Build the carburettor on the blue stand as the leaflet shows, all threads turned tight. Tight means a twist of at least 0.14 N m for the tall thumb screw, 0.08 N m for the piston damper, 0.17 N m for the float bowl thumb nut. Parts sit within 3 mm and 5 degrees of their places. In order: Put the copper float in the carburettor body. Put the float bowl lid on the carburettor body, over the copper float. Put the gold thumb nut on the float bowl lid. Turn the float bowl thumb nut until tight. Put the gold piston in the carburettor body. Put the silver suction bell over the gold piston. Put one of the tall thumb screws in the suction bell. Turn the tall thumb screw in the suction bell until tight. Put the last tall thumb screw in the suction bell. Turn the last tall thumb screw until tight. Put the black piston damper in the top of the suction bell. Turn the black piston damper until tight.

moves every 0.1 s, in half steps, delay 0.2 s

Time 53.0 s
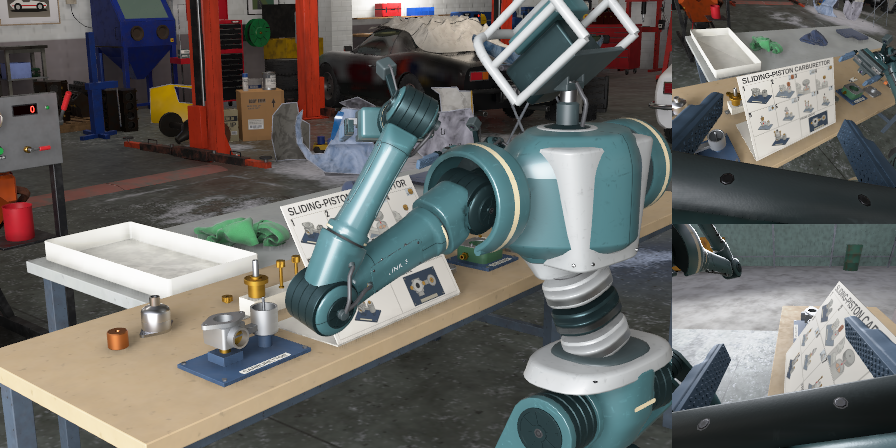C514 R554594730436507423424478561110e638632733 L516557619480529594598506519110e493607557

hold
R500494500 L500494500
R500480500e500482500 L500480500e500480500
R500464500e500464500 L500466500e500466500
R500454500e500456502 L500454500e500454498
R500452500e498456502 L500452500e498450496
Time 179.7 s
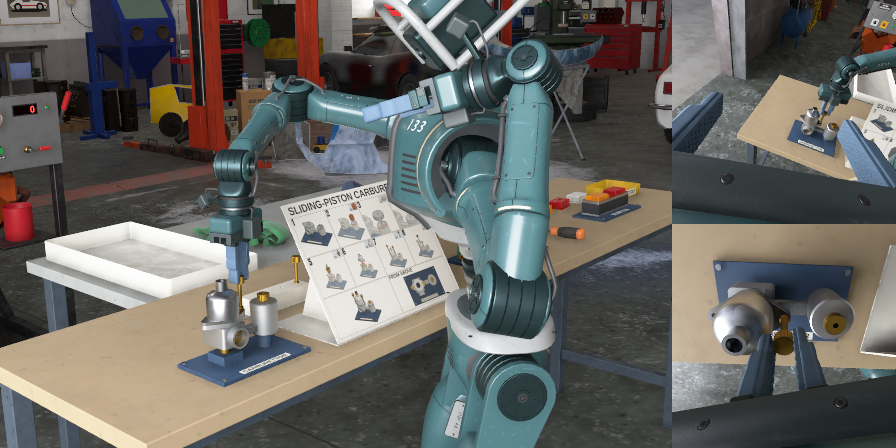C514 R450628652498600500564501577018e476551719 L516541562414529542545506589110e551591506

R502500500498608500500
R502500500498572500500
R502500500500528500500
hold
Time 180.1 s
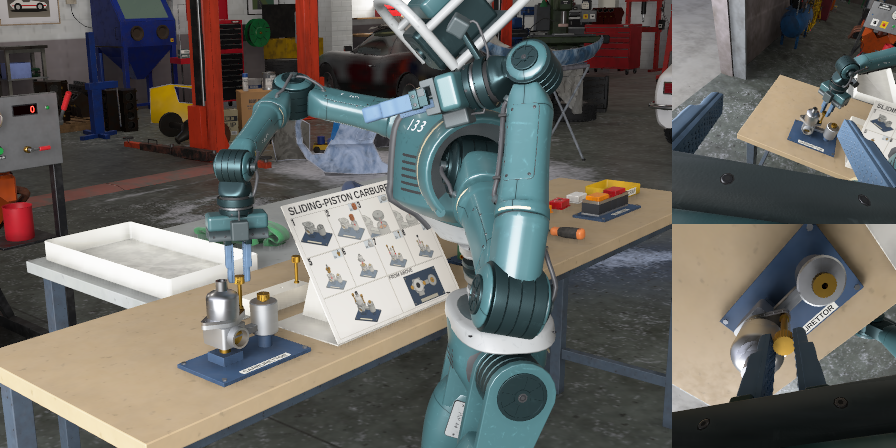C514 R450628652498600500599502515018e476549719 L516541562414529542545506589110e551591506

hold
R502500500500500500510
hold
hold
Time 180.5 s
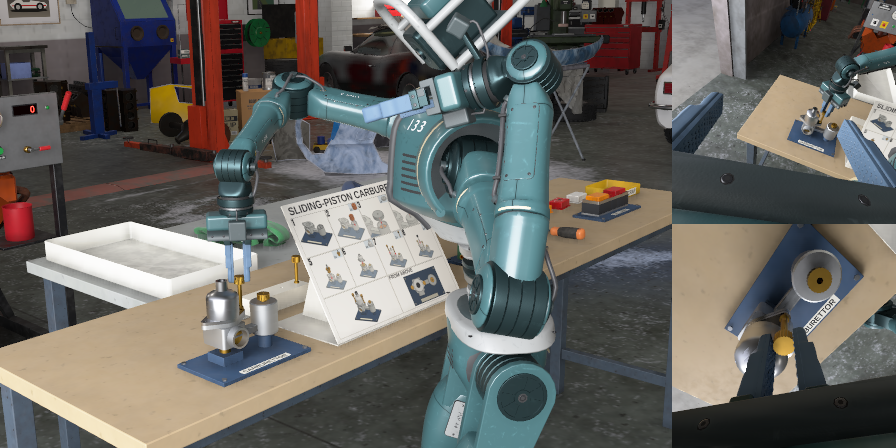C514 R451628652498600500599502512021e476549719 L516541562414529542545506589110e551591506

hold
R498500500500496500500
R500500500500462500500
R500500500500418500500e500502502
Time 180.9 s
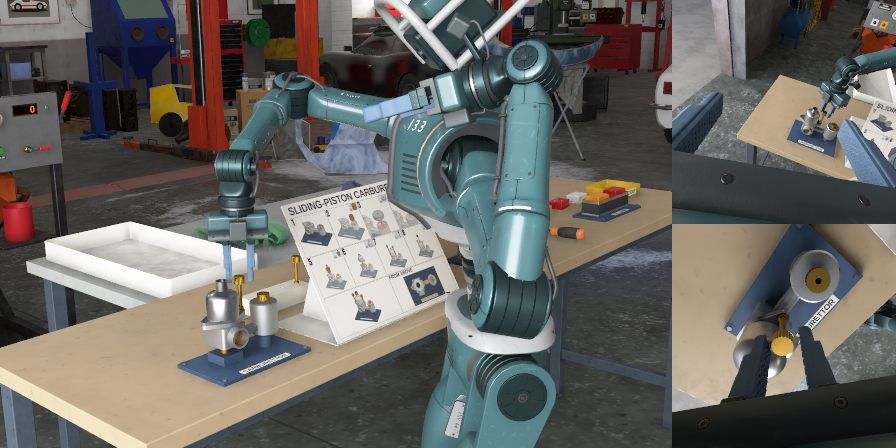C514 R451629652498600500599502514028e476549719 L516541562414529542545506589110e551591506

R500500500500396500500
R500500500500390500500
R500500500500390500500
R498500500500390500500
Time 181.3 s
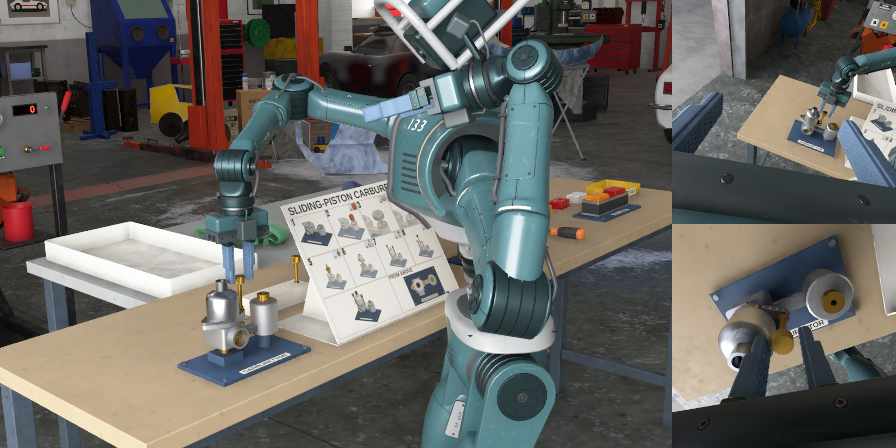C514 R451629652499600499566501575028e476551720 L516541562414529542545506589110e551591506

R498500500500390502500
R500500500500388502500e500502500
R502500500500388500500
R500500500500390500500
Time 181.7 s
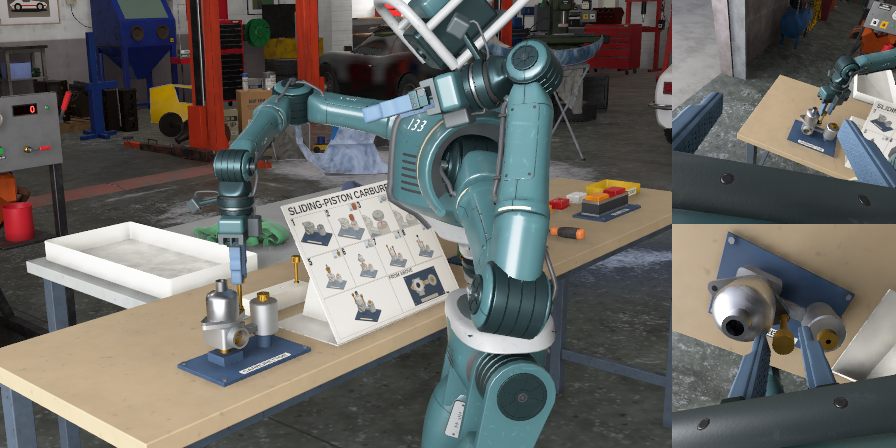C514 R451629652498600499489501599028e476553720 L516541562414529542545506589110e551591506

R500500500500390500500
R500500500502390502500
R500500500500390502500e500502500
R500500500500390500500
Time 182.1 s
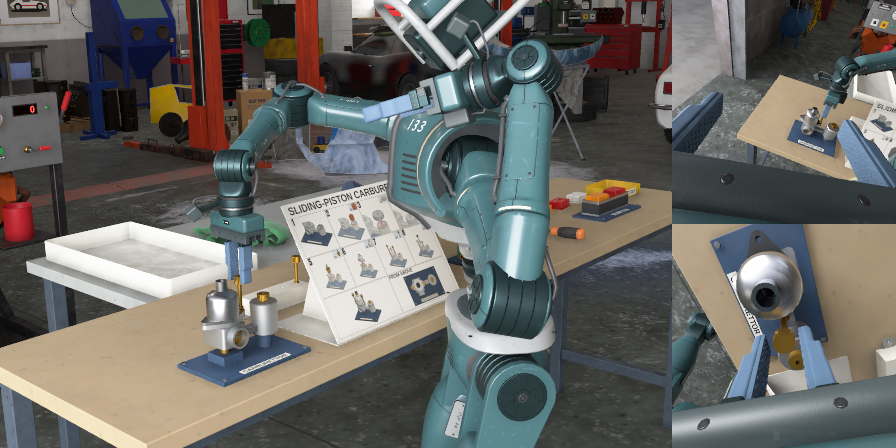C514 R451628652498600500419499558028e475555721 L516541562414529542545506589110e551591506

R500500500500388500500
R500500500500390500500
R500500500500390500500
R500500500500390500500e500500500
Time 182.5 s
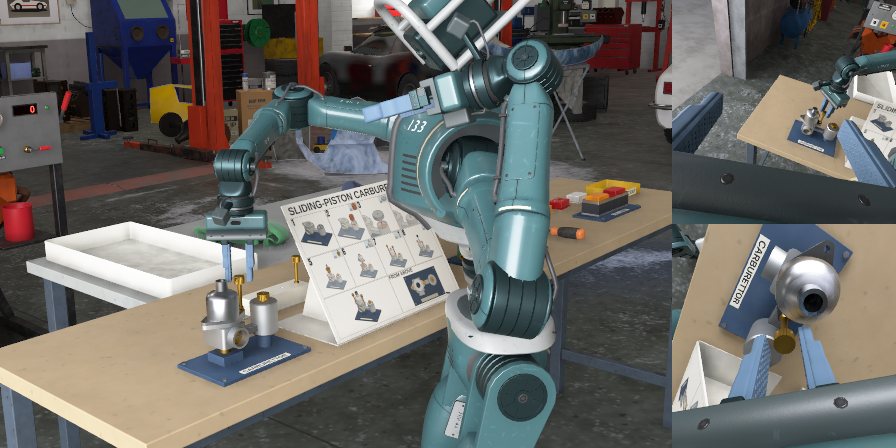C514 R451629652499600499402499479028e475556721 L516541562414529542545506589110e551591506

R500500500500390502500
R500500500500390502500
R500500500502388500500
R500500500502390500500
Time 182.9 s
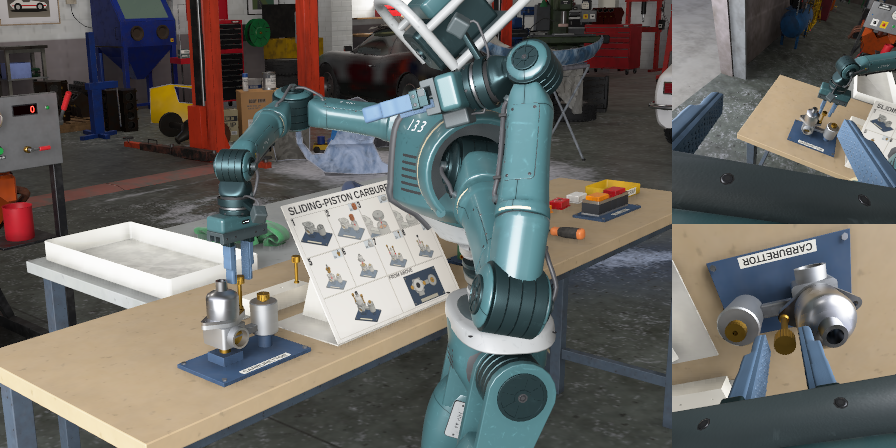C514 R451628652498600499450498413028e476557722 L516541562414529542545506589110e551591506

R500500500500390500500e500500500
R500500500500390500500
R500500500500390502500
R500500500500392500500
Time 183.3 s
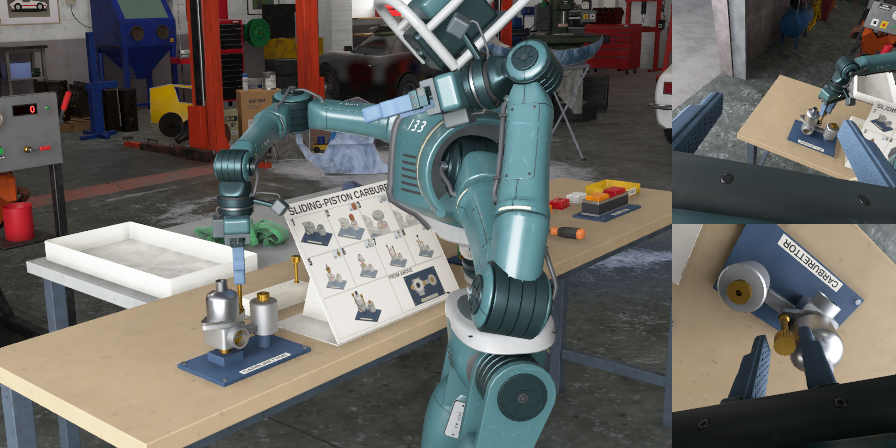C514 R451628652499600499531500405028e475558722 L516541562414529542545506589110e551591506

R500500500500428500500
R500500500500472500500
hold
R500500500500500500471
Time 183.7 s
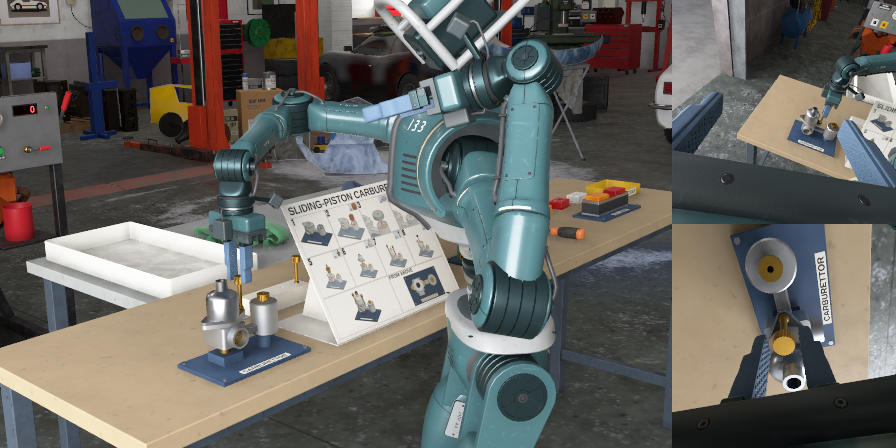C514 R451628652499600499575500434028e475559722 L516541562414529542545506589110e551591506

hold
hold
hold
R500500500500502500500
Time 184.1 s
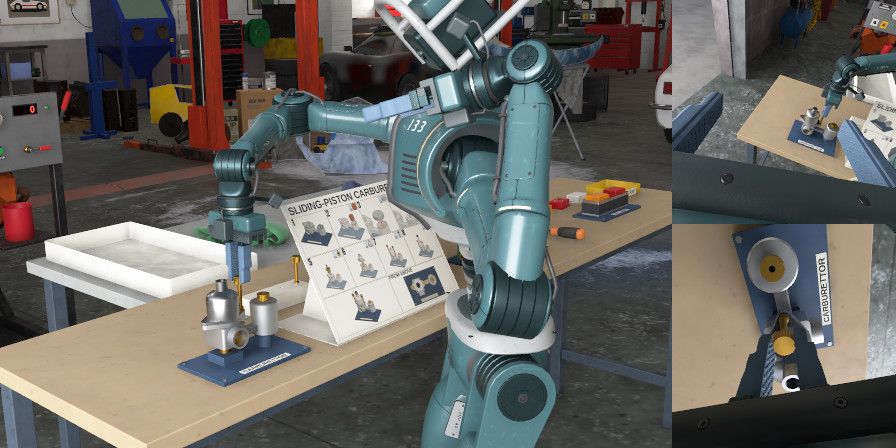C514 R451628652499600499575500434019e475559722 L516541562414529542545506589110e551591506

R500500500500538500500
R500500500500582500500e500492498
R500500500500604500500
R500500500500610500500
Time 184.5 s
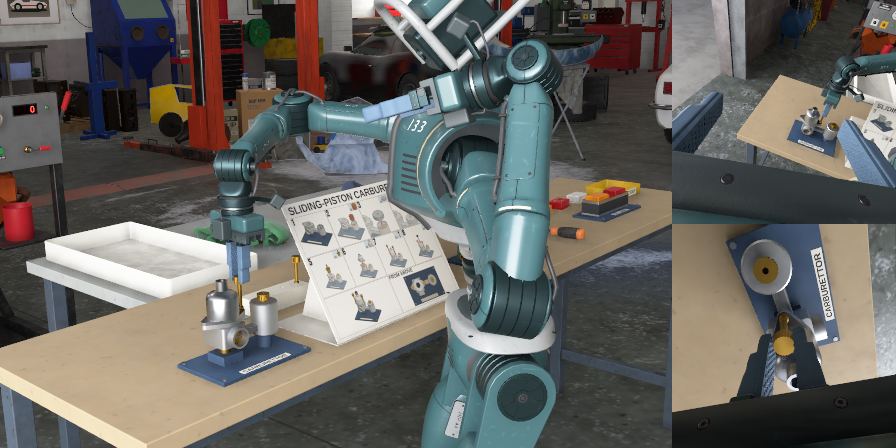C514 R451628652498600499552500415018e475558722 L516541562414529542545506589110e551591506

R500500500500612498500
R500500500500610498500e500492498
R500500500500610500500
R500500502500610500500
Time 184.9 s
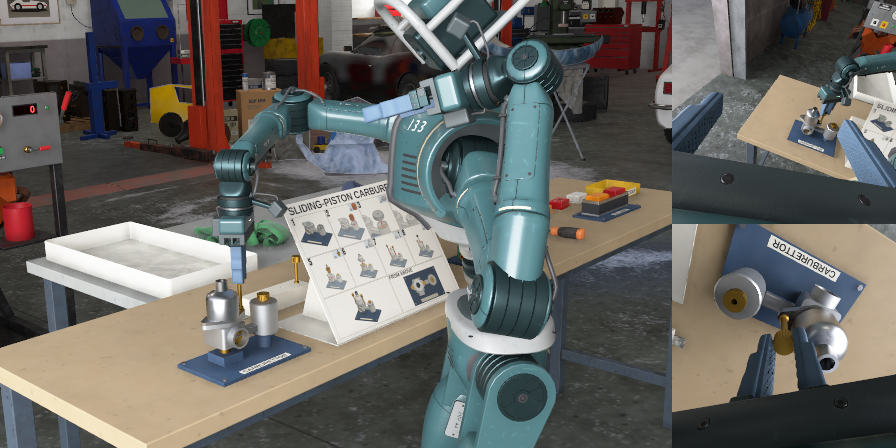C514 R451628652499600500472499404018e475557721 L516541562414529542545506589110e551591506

R500500502500610500500
R500500502500612500500
R500500502498610500500e502490502
R500500502498610500500
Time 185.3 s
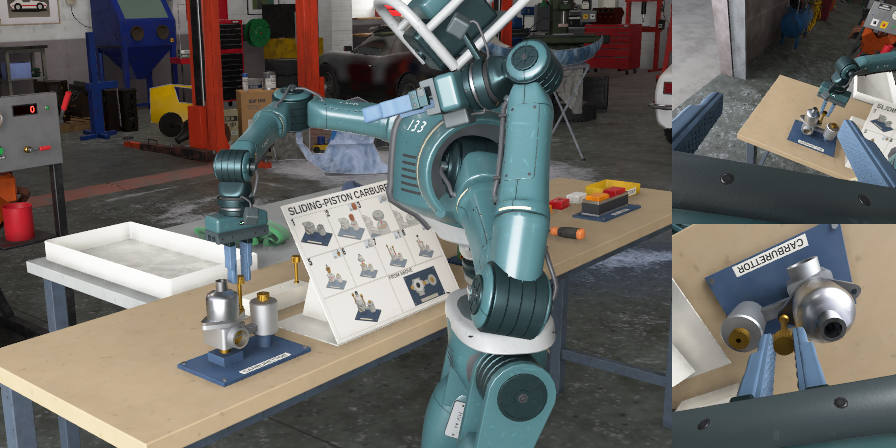C514 R451629652499600500410499457018e475557721 L516541562414529542545506589110e551591506

R502500502500612500500
R502500502500610500500
R502500502500610498500e500490496
R502500502500610498500
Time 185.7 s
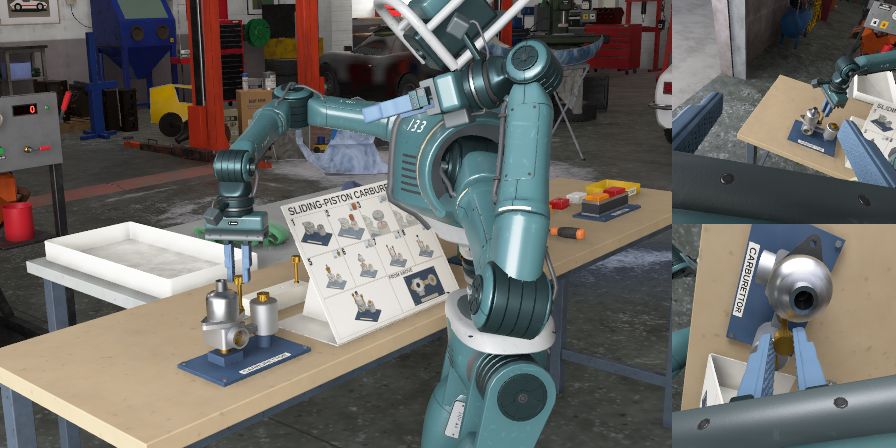C514 R450629652498600499407499538018e475555721 L516541562414529542545506589110e551591506

R502500502500612498500
R502500502500610498500
R504500502500610498500
R504500502498610498500
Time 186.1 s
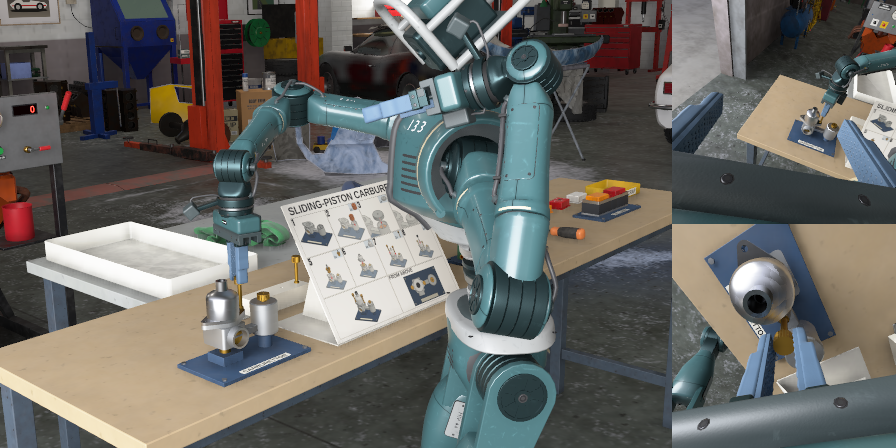C514 R450629652498600500466500594018e475553720 L516541562414529542545506589110e551591506

R504500502498612498500e502488500
R504500500498612498500
R504500500500610498500
R502500500500610498500
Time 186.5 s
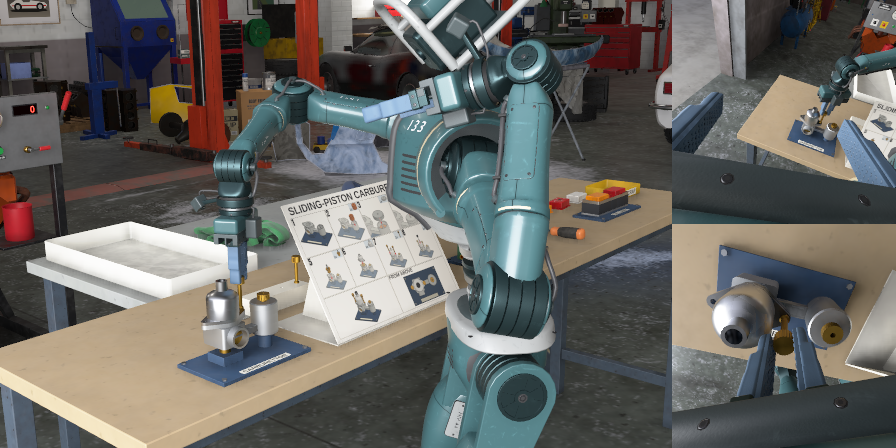C514 R450629652498600499547501588018e476551720 L516541562414529542545506589110e551591506

R502500500498610498500
R502500500498606500500
R502500500500572500500e500490494
R502500500500530500500
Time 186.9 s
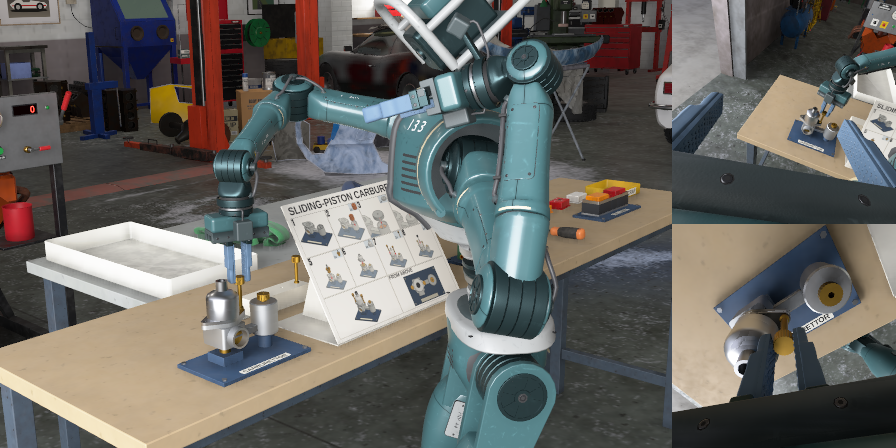C514 R450629652498600499597502525018e476550719 L516541562414529542545506589110e551591506

hold
hold
R502500500500498500510
hold
